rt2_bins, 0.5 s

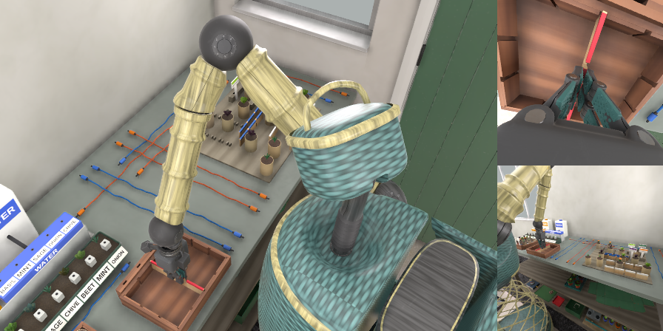R 457 104 857, 0 0 -100, 15 -99 0, 4. Base. Camera -104 493 2060, 41 -53 -75, -78 -62 1

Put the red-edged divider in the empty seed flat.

0 128 128 123 128 128 128 255 128 128 128
